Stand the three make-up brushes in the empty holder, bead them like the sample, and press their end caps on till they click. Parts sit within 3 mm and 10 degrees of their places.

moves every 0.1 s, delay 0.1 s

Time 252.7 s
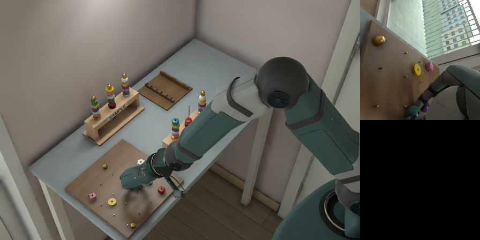C548 R471767429494593536402500483005t515533625i515562626m507544570e549643405

R501490501
R503480503500501500500
R510470512500503500500
R517465521500506500500
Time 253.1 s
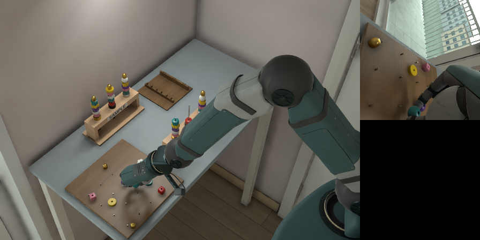C548 R471765429494593536401500483005t515533624i515562626m507544568e551641404

R522464527500507500500
R524465530500508500500
R525465532500508500500
R526465533500509500500
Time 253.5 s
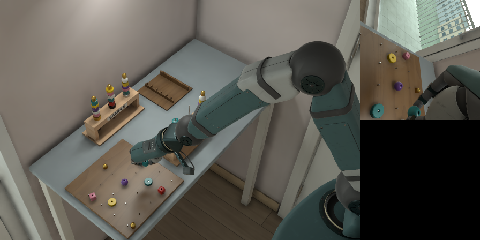C548 R479749439497593537400500492005t515533624i515562626m507544568e564633404

R526466533500509499500
R527467532500509499500
R527467533500509500500
R528469535500509500500
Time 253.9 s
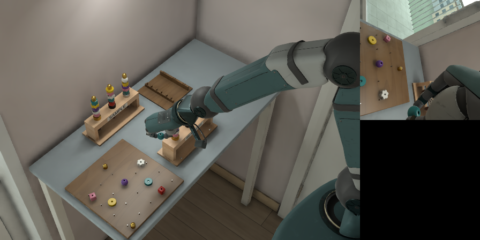C548 R490735451502593536400500505005t515533624i515562626m507544568e577627403

R529477538500510499500
R530486539500510499500
R526492533501509500500
R520495524501507500500
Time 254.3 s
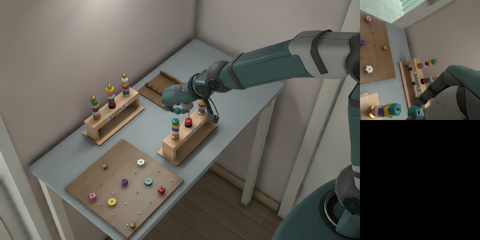C548 R502725466507593536402500519005t515533624i515562626m507544568e585625402

R512498514
hold
hold
hold
